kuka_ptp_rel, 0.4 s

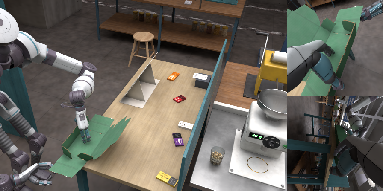R joints 7 22 17 109 108 -60 -149, 563 -302 760, 91 27 -31, -18 94 27, 45, tips 21 25 153, 30 91 155, 6 91 154. L joints 73 39 -63 121 47 -84 31, 569 35 820, -19 16 -97, -76 60 25, 119, tips 22 9 152, 30 -130 153, 6 -131 154. Torso joints 441. Base. Camera 1396 -1086 2135, -27 75 -60, 93 36 3

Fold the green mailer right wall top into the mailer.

R: PTP_REL {A1 3.72, A2 5.97, A3 -1.56, A4 0.09, A5 3.23, A6 -5.33, A7 8.88}
R: GRIP(45.5)
